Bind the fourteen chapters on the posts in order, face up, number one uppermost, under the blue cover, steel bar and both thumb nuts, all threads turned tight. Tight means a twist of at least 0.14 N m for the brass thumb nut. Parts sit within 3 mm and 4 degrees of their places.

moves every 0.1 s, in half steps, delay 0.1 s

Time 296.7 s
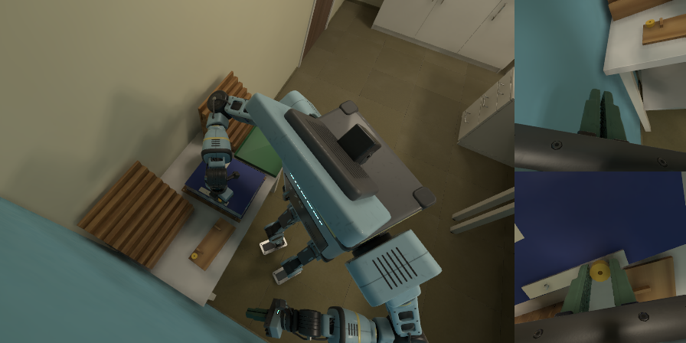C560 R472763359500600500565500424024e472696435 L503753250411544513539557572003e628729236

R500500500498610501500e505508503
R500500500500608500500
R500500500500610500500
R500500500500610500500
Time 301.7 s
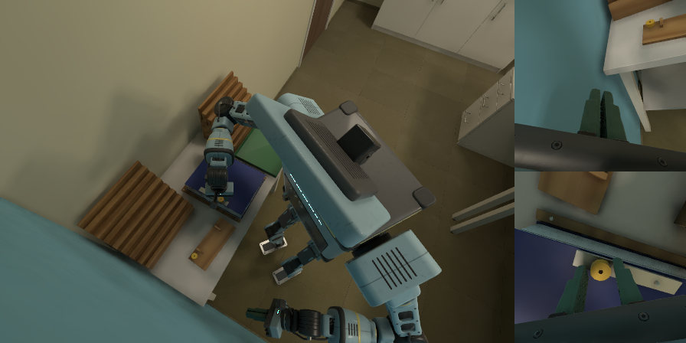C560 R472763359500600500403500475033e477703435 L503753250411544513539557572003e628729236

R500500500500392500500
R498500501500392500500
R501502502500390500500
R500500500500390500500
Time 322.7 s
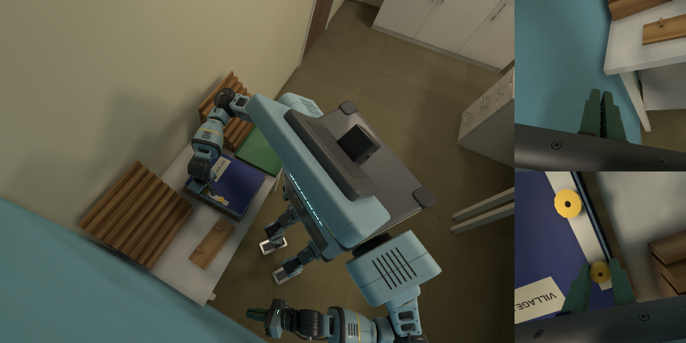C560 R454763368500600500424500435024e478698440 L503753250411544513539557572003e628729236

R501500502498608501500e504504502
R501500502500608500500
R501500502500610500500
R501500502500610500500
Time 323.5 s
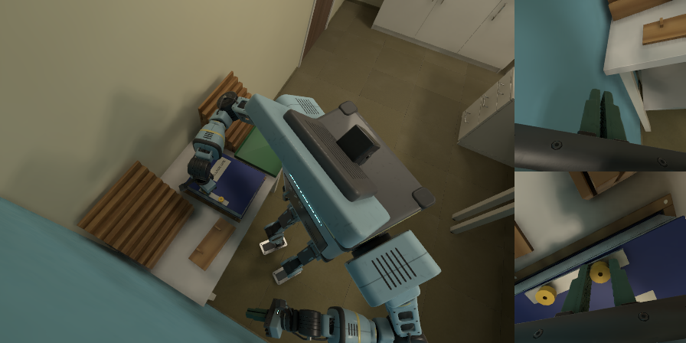C560 R454763368499600500441500581024e481703440 L503753250411544513539557572003e628729236

R504500502500608500500
R504500502500610497500
R503500500499610498500e510514497
R503500500500602500500
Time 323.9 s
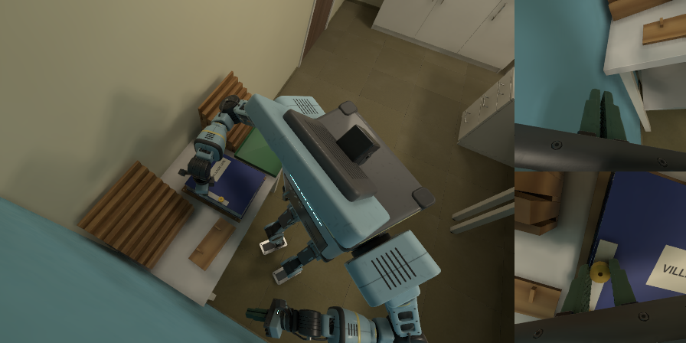C560 R454763368500600500521500598024e484707439 L503753250411544513539557572003e628729236

R503500500500578500500
R503500500499552498500
R503500500500538500500
R503500500500534500500
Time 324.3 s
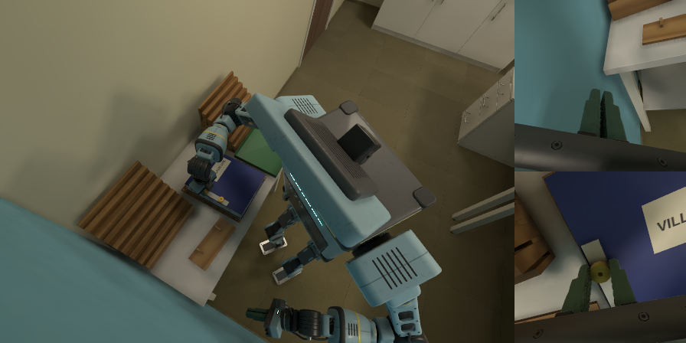C560 R454763368499600500567501574024e485710439 L503753250411544513539557572003e628729236

R503500500500534500500
R503500500500542500500
R503500500499566498500
R503500500499592498500
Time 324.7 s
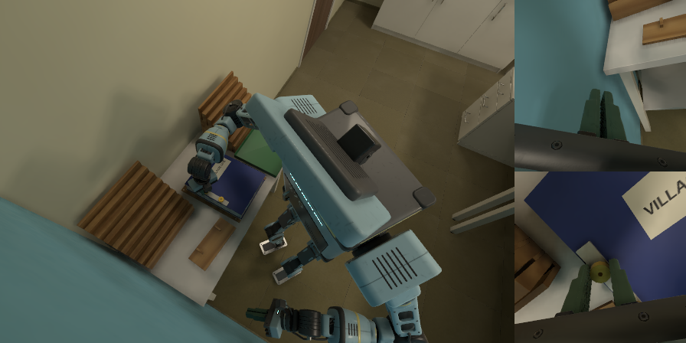C560 R454763368499600500587501549024e487713438 L503753250411544513539557572003e628729236

R503500500500606500500e515526490
R503500500502600499500
R503500500502562499500
R503500500500524500500
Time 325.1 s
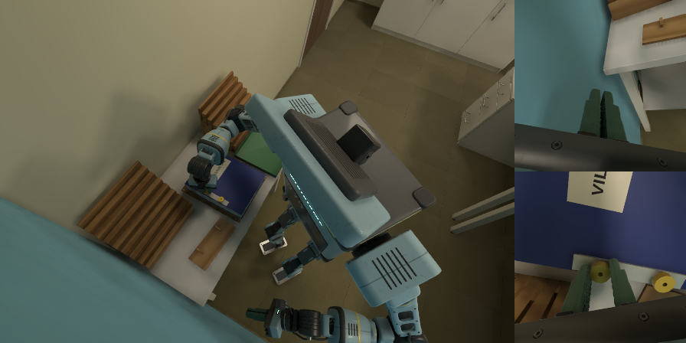C560 R454763368500600500598500479024e490718436 L503753250411544513539557572003e628729236

hold
hold
R503500500500452500510
R503500500500406500509
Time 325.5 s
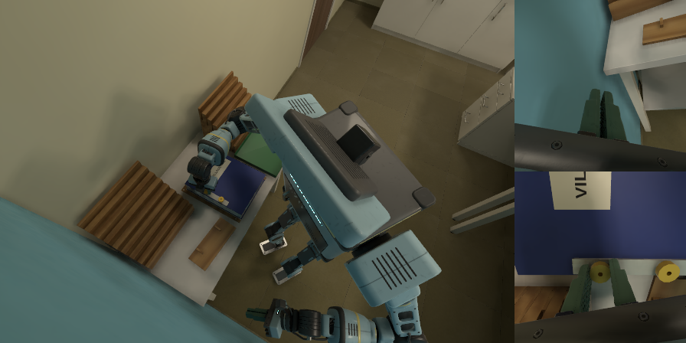C560 R454763368499600500596501474024e490718436 L503753250411544513539557572003e628729236

R500498500500390500500
R499498498500390500500
R499500498500390500500
R500500500500390500500
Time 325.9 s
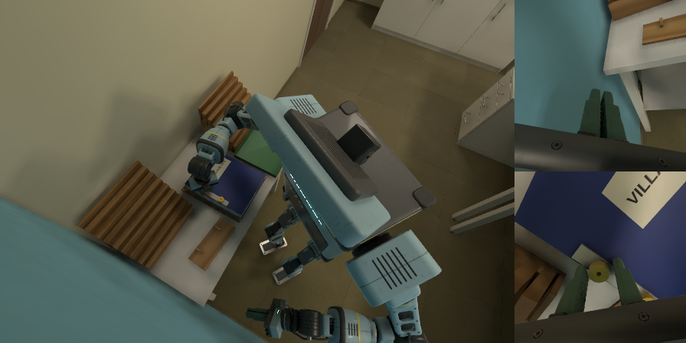C560 R454763368499600500582501557033e486711439 L503753250411544513539557572003e628729236

R500498500502392499500
R500498500502390499500
R498500501499390498500
R500500500499392498500
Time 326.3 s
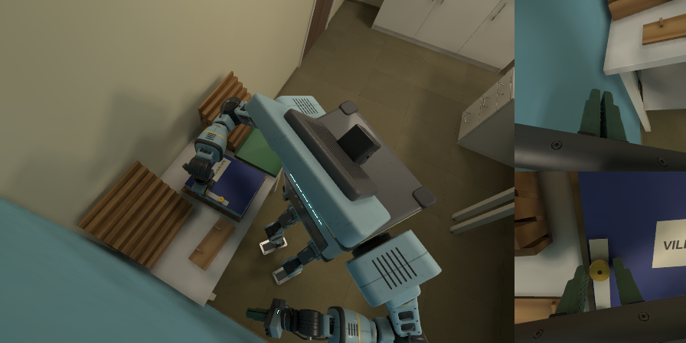C560 R454763368500600500513500599033e483706440 L503753250411544513539557572003e628729236

R500500500500392500500
R500500500500390500500
R499500498500390500500
R500500500500392500500
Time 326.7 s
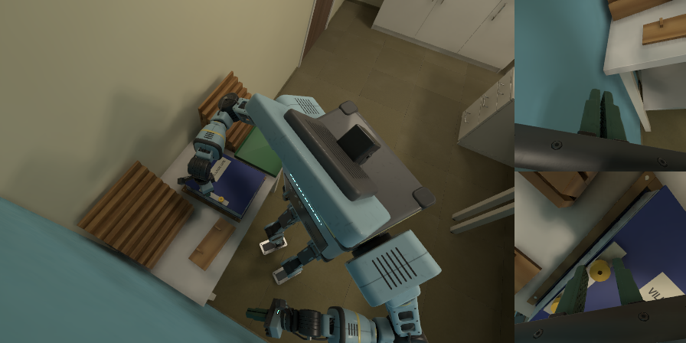C560 R454763368500600500436500577033e481702440 L503753250411544513539557572003e628729236

R500500500500392500500
R500498500500390500500
R500498500500390500500
R500500500500390500500e490482501
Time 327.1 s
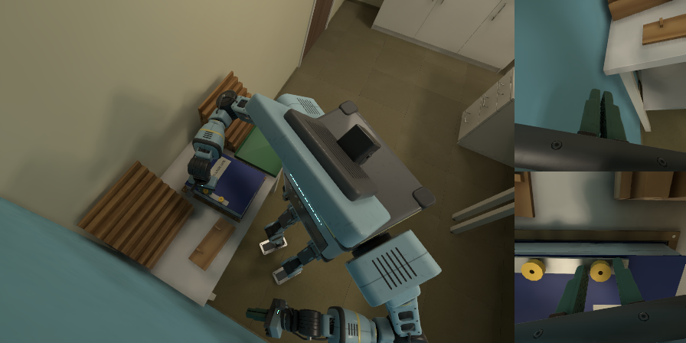C560 R454763368500600500400500505033e479699441 L503753250411544513539557572003e628729236

R500500500500392500500
R500500500500390500500
R500500500500392500500
R500500500500392500500
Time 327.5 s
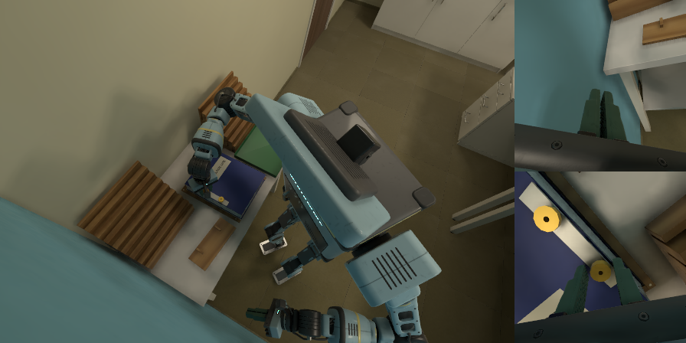C560 R454763368500600500429500429033e478696441 L503753250411544513539557572003e628729236

R500500500500390500500
R500500500500392500500
R500498500500392500500
R500500500500390500500
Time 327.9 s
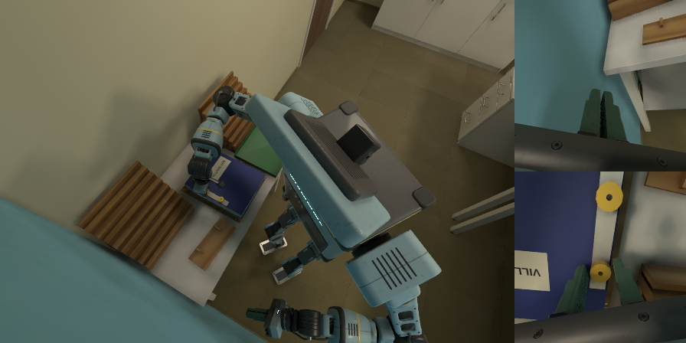C560 R454763368500600500504500400033e477694441 L503753250411544513539557572003e628729236

R500500500500390500500
R500500500500406500483
R499500498500482500500
R500500500500564500500
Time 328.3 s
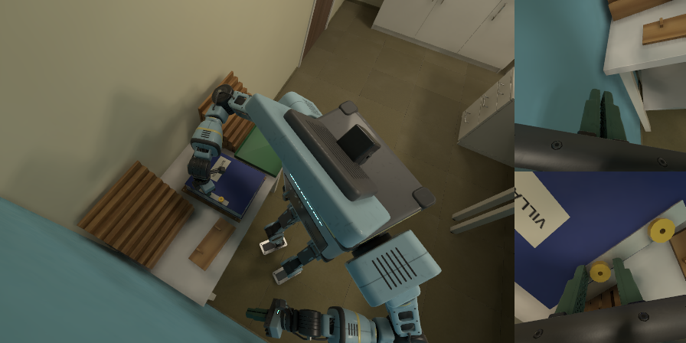C560 R454763368500600500567500426025e476693441 L503753250411544513539557572003e628729236

R500500500500602500500
R500500500500608500500e502504499
R500500500500610500500
R500500500500610500500
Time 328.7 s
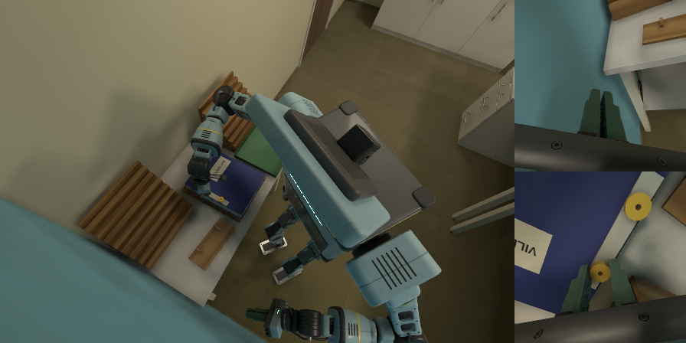C560 R454763368500600500499500400024e477695441 L503753250411544513539557572003e628729236

R500500500500608500500
R500500500500608500500
R500500500500608500500
R500500500500608500500
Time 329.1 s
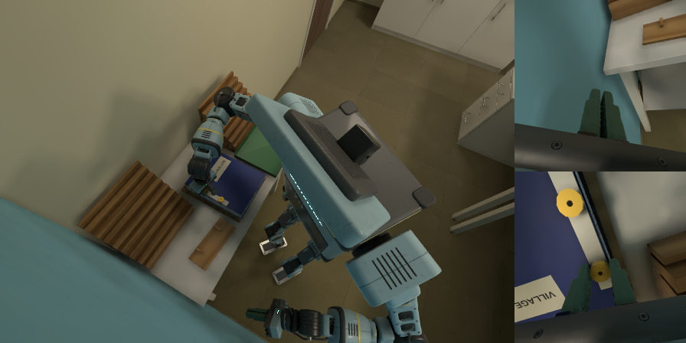C560 R454763368500600500433500426024e478697441 L503753250411544513539557572003e628729236

R501500502500608500500
R501500502500610500500
R501500502500610500500
R501500502500608500500e504506499
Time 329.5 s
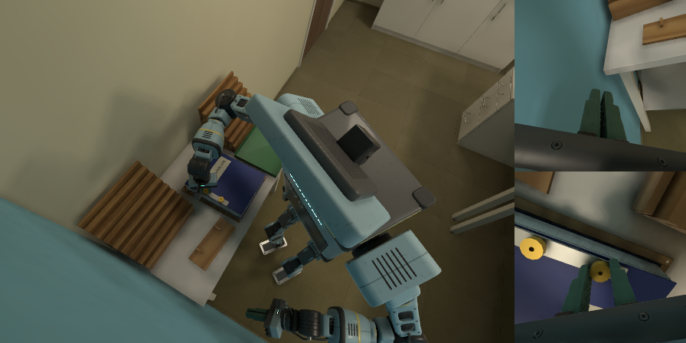C560 R454763368500600500400500510024e480700441 L503753250411544513539557572003e628729236

R501500502500608500500
R501500502500608500500
R501500502502608499500
R501500502502608499500
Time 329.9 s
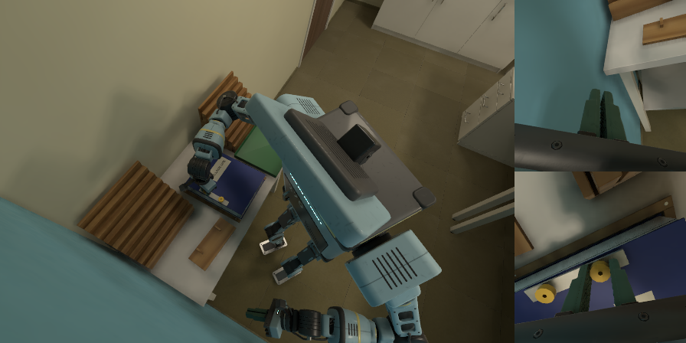C560 R454763368499600500439500579024e481703440 L503753250411544513539557572003e628729236

R503500500500610500500
R503500500500608500500
R503500500500608500500
R503500500500610500500
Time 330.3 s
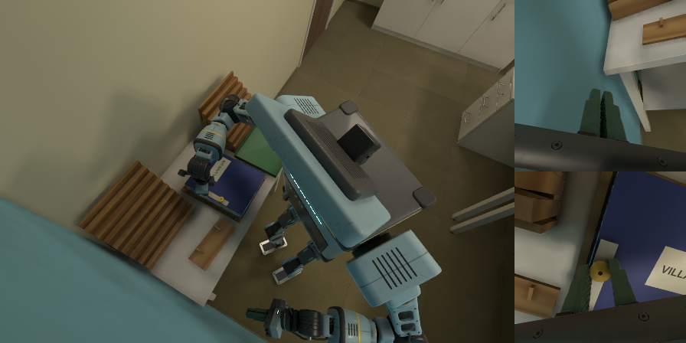C560 R454763368500600500518500598024e483707439 L503753250411544513539557572003e628729236

R503500500500610500500e510516497
R503500500500608500500
R503500500500608500500
R503500500500608500500
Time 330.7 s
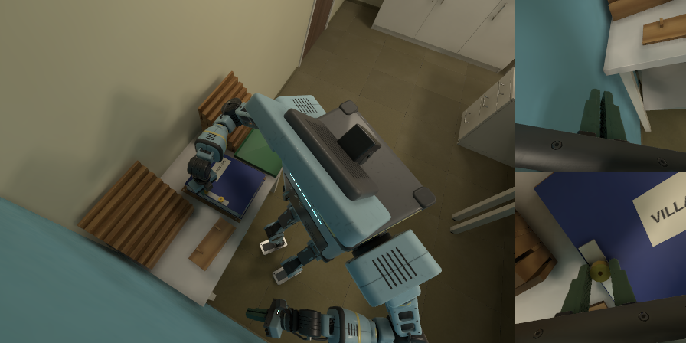C560 R454763368499600500584500554024e486711438 L503753250411544513539557572003e628729236

R503500500500610500500
R503500500500602500500
R503500500500562500500
R503500500500522500500
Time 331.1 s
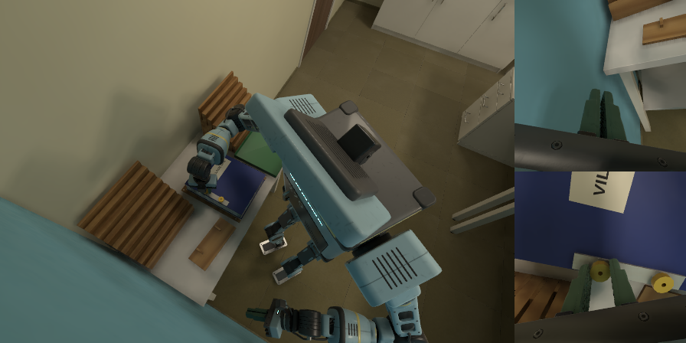C560 R454763368500600500598500481024e490717436 L503753250411544513539557572003e628729236

hold
hold
R500500500500500500500
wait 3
R501500502500452500510
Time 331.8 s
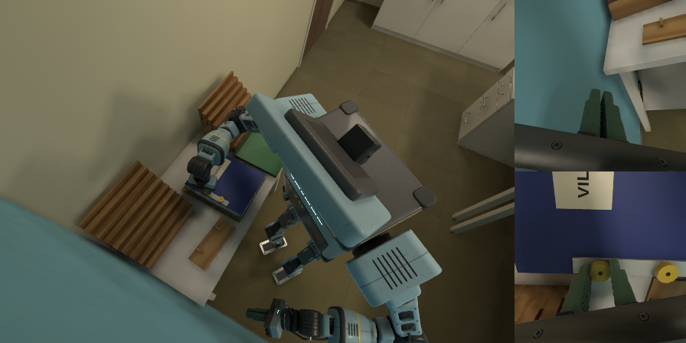C560 R454763368500600500597500476024e490717436 L503753250411544513539557572003e628729236

R503500500500406500509
R502500499500390500500
R500498500500390500500
R500498500500392500500
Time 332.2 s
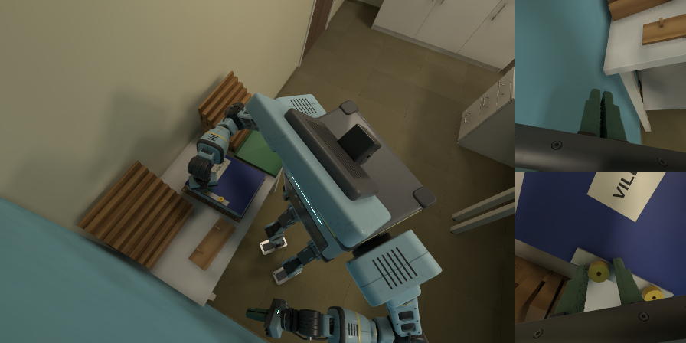C560 R454763368499600500591500541033e486711438 L503753250411544513539557572003e628729236

R500500500499392498500
R500500500499392498500
R499500498500392500500
R500500500500390500500
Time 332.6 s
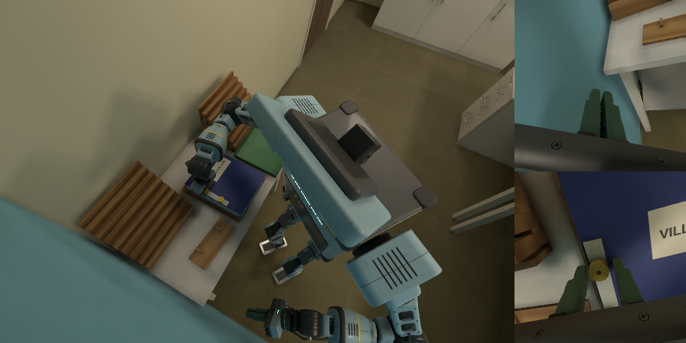C560 R454763368500600500532500595033e483707440 L503753250411544513539557572003e628729236

R500500500500390500500
R500500500500390500500
R500500500500392500500
R500500500500390500500
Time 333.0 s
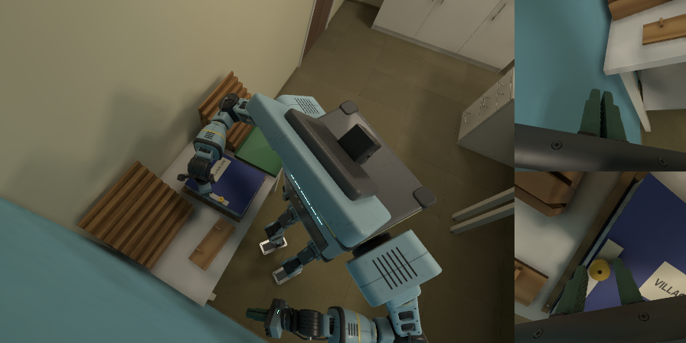C560 R454763368500600500451500587033e481703440 L503753250411544513539557572003e628729236

R500500500500392500500
R499498498500392500500
R500500500500390500500
R500500500500390500500
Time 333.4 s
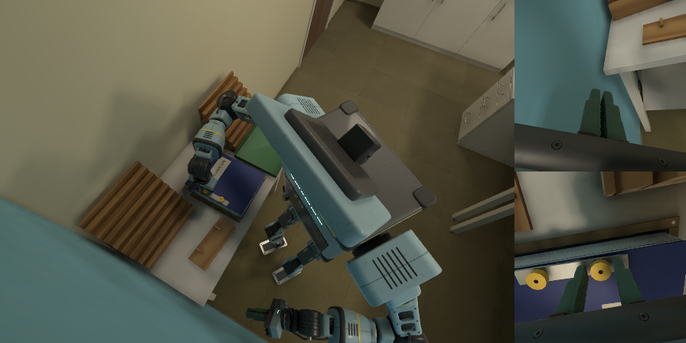C560 R454763368500600500403500523033e480700441 L503753250411544513539557572003e628729236

R500500500500392500500
R500500500500392500500
R500500500500390500500
R500500500500390500500e490484498
